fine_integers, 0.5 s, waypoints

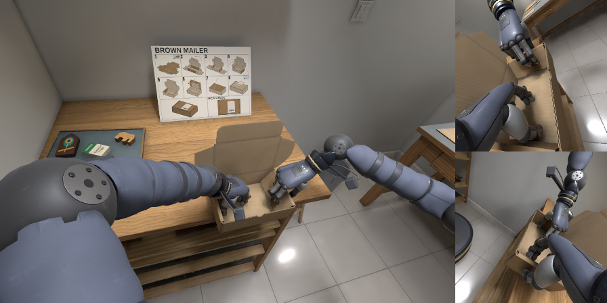R 538 -123 873, 0 7 -100, 0 100 7, 27, tips 16 27 124, 23 68 125, 6 69 125, -10 41 63, -22 39 56. L 558 31 848, 0 0 -100, -39 92 0, 52, tips 15 -13 124, 24 -80 126, 6 -80 125, -9 -40 66, -22 -39 60. Base. Camera 236 213 1437, 66 -28 -70, -28 -95 11
53817,-12253,87290,10,31395,1042,2707,1552,2653,12356,2333,6847,12546,636,6874,12494,-950,4067,6268,-2151,3922,5612,55849,3081,84756,-6326,30737,17,5166,1465,-1333,12427,2376,-7978,12566,600,-8020,12538,-948,-3987,6644,-2151,-3945,5951,0,0,0

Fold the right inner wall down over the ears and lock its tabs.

53922,-12595,87146,18,31391,1602,0,1985,6687,10578,2151,4692,11842,493,4830,11761,-1020,4055,5928,-2059,4100,5436,55649,3362,83854,-6262,30862,392,5289,1446,-1330,12428,2370,-8013,12554,701,-8326,12638,-951,-4017,6592,-2135,-3952,5900,2,-1,-1
